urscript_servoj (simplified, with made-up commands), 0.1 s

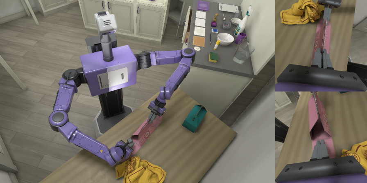R joints 91 28 77 73 116 84 -112, 520 -21 875, -35 62 -71, 87 49 0, 2. L joints 121 69 62 130 86 56 -21, 444 133 946, 27 -51 -82, -89 -46 -1, 7. Torso joints 680. Base. Camera 867 -153 1916, -55 24 -80, 37 93 3
right: servoj([1.5816, 0.4934, 1.3393, 1.2801, 2.0330, 1.4627, -1.9583])
right: rq_move(251)
left: servoj([2.1055, 1.1998, 1.0763, 2.2731, 1.5057, 0.9861, -0.3596])
left: rq_move(235)
set_torso([0.680])
set_base([0.000, 0.000, 0.0000])

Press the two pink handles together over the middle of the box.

right: servoj([1.5385, 0.4492, 1.3373, 1.3327, 2.0398, 1.3375, -1.8628])
right: rq_move(239)
left: servoj([2.1032, 1.1924, 1.0795, 2.2637, 1.5236, 0.9915, -0.3770])
left: rq_move(243)
set_torso([0.677])
set_base([0.000, 0.000, 0.0003])
